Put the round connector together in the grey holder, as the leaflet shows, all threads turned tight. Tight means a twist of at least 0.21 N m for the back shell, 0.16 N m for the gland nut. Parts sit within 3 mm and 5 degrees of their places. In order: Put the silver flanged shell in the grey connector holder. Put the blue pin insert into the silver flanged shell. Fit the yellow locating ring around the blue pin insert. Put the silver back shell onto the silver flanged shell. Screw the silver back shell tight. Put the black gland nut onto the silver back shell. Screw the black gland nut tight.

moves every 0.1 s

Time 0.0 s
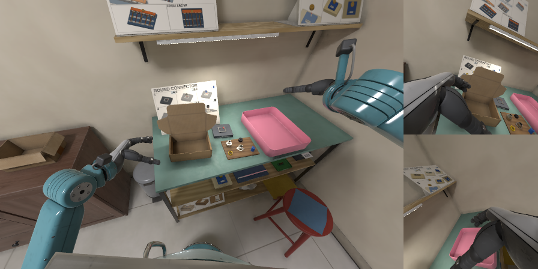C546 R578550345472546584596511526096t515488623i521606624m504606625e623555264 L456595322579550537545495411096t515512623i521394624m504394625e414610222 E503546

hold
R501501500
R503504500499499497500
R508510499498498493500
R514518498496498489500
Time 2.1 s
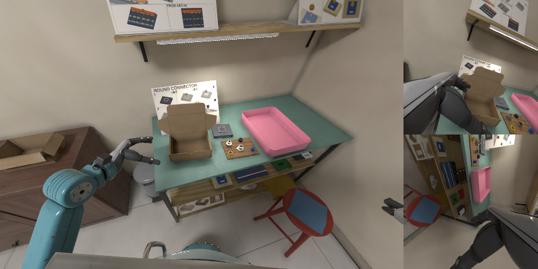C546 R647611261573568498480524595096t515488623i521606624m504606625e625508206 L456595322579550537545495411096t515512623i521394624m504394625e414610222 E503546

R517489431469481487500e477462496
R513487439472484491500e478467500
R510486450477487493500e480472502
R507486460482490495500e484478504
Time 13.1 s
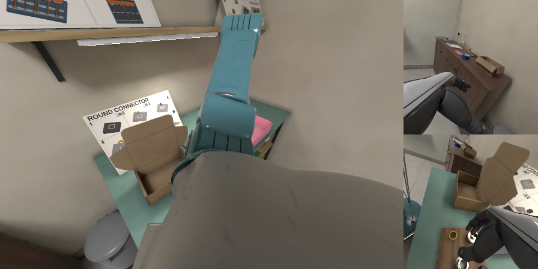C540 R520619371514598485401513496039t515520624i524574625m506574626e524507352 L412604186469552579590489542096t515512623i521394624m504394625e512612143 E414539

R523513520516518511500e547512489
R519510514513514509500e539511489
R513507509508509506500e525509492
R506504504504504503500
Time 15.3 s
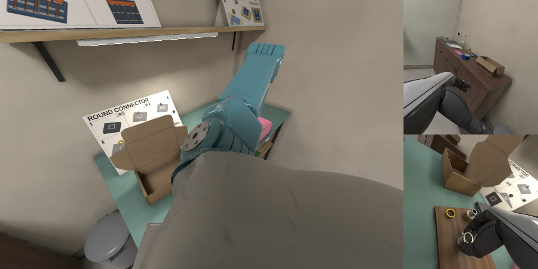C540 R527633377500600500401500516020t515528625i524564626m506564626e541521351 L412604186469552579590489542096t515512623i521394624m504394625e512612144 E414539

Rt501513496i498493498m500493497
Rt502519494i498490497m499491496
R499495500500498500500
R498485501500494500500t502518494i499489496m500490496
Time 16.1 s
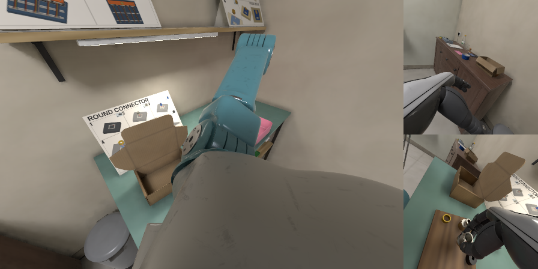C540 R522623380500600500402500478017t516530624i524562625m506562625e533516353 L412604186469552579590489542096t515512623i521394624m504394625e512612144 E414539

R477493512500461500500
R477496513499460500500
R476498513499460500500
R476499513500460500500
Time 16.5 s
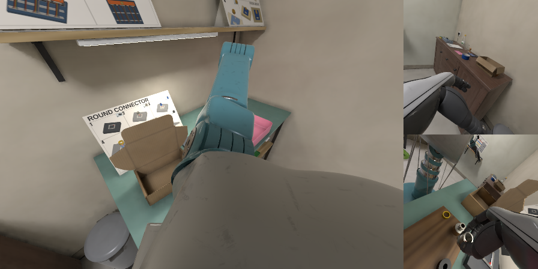C540 R512621385500600500432500427017t516530624i524562625m506562625e523522358 L412604186469552579590489542096t515512623i521394624m504394625e512612144 E414539

R476499512500460500500
R476499512500461500500
R476500513500461500500
R477500513501460500500
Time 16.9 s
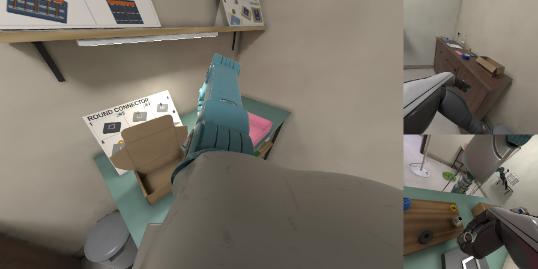C540 R502621391500600499485499401017t516530624i524562625m506562625e515532362 L412604186469552579590489542096t515512623i521394624m504394625e512612144 E414539

R477500513501460500500
R477501513500460500500
R478503512500462500500
R480504511501464500500
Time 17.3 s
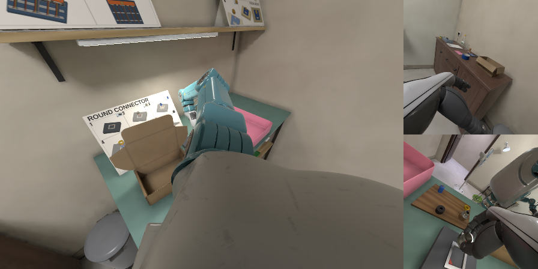C540 R492621396500600499543499410017t516530624i524562625m506562625e508543363 L412604186469552579590489542096t515512623i521394624m504394625e512612144 E414539

R484505509501469500500
R489508505501477500500
R494508503501487500500
R498504501500495500500
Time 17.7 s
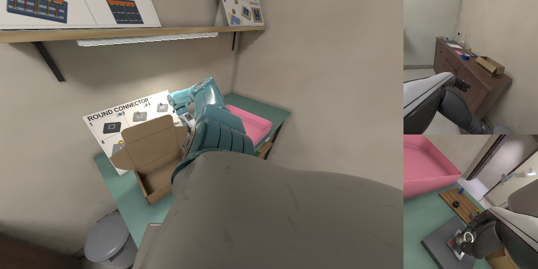C540 R487624399500600500572500430017t516530624i524562625m506562625e504548363 L412604186469552579590489542096t515512623i521394624m504394625e512612144 E414539

R500500500500499500500
hold
hold
hold
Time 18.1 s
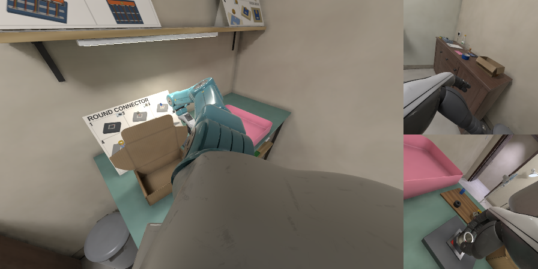C540 R487624399500600500572500431017t516530624i524562625m506562625e504548363 L412604186469552579590489542096t515512623i521394624m504394625e512612144 E414539

R500503500500499500500
R500506499499498499500
R500507499499497499500
R500506500
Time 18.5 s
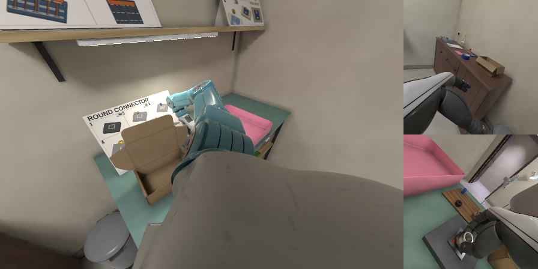C540 R487626399501600499575499433017t516530624i524562625m506562625e504550363 L412604186469552579590489542096t515512623i521394624m504394625e512612144 E414539

R500505500500499500500
R500504500
R500504500
R500504500
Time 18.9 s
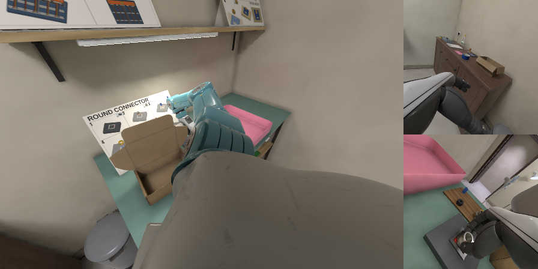C540 R487628399501600499575498434017t516530624i524562625m506562625e503551362 L412604186469552579590489542096t515512623i521394624m504394625e512612144 E414539

R500504500
R500503500
R500502500
hold
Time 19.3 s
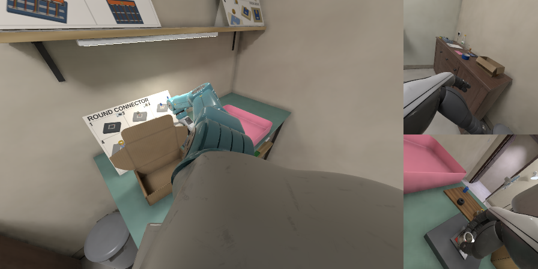C540 R487629399501600499575498434017t516530624i524562625m506562625e503552362 L412604186469552579590489542096t515512623i521394624m504394625e512612144 E414539

hold
R500501500t500509497i499495498m500495498
Rt500501500i500499500m500499500
Rt500499500i500501500m500501500
R500500500t500499500i500502500m500502500
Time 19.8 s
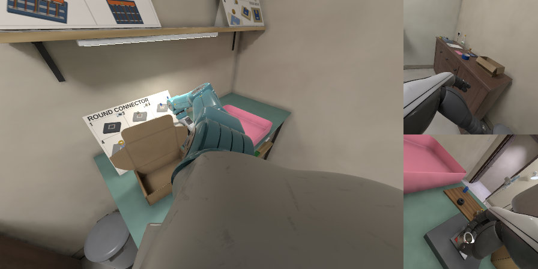C540 R487629399501600499575499434021t516528624i524564626m506563625e502552362 L412604186469552579590489542096t515512623i521394624m504394625e512612144 E414539

R500499500t500499500i500502500m500502500
Rt500498500i500503500m500503500
R500497500t500494500i500506500m500506500
R500495500t500495500
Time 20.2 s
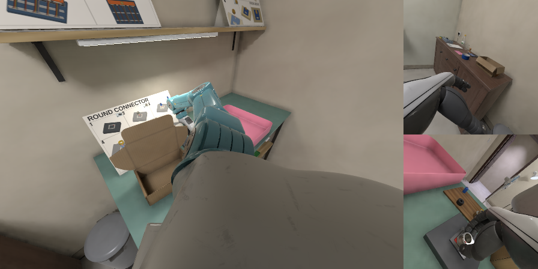C540 R487628399501600499575499434029t515524624i524569626m506568625e503552362 L412604186469552579590489542096t515512623i521394624m504394625e512612144 E414539

R501489500500504500500t500498500
R504483499501510500500i499501500
R514482496501520500500
R523485493500529501500
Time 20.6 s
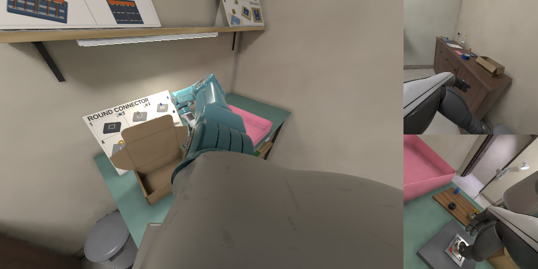C540 R491622397501600500559500419032t515523624i524571626m506570625e506546363 L412604186469552579590489542096t515512623i521394624m504394625e512612144 E414539

R529490492500535501500
R532494492500537500500e517476498
R534497492500538500500e516479497
R535499491500538500500
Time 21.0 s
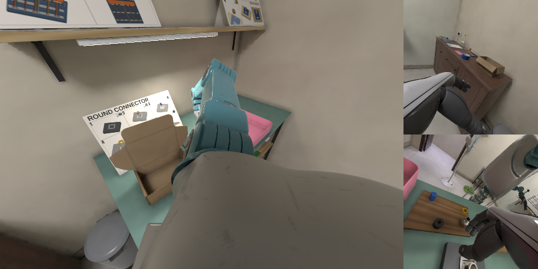C540 R505620394500600500507500400032t515523624i523571626m506570625e513534362 L412604186469552579590489542096t515512623i521394624m504394625e512612144 E414539

R535500491500537500500
R534500491500537501500
R534500491500538500500
R534500491500538500500
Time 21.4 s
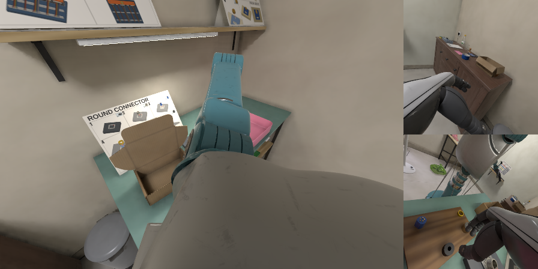C540 R520620390501600500452501412032t515523624i523571626m506570625e519528361 L412604186469552579590489542096t515512623i521394624m504394625e512612144 E414539

R534500491500537500500
R534500491500537500500
R534501491500537500500e521495494
R532502491500536500500
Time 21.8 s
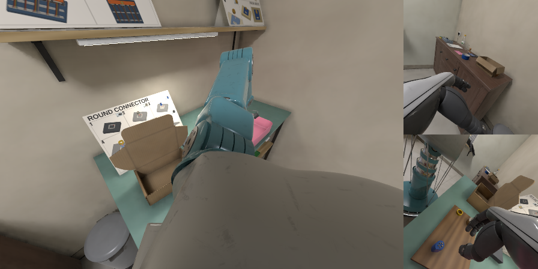C540 R535620386500600500413500451032t515523624i523571626m506570625e526525358 L412604186469552579590489542096t515512623i521394624m504394625e512612144 E414539

R527503493500532500500
R522503495500527500500e530494487
R517505496500522500500e544492478
R512508496500517500500e541497478
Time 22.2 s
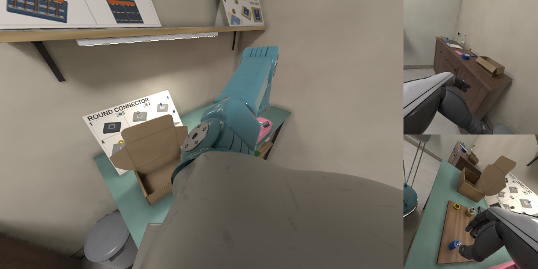C540 R543622383500600500401500488032t515523624i523571626m506570625e540522352 L412604186469552579590489542096t515512623i521394624m504394625e512612144 E414539

R507508497500512500500e526501485
Re511501494
R500501500
hold
hold
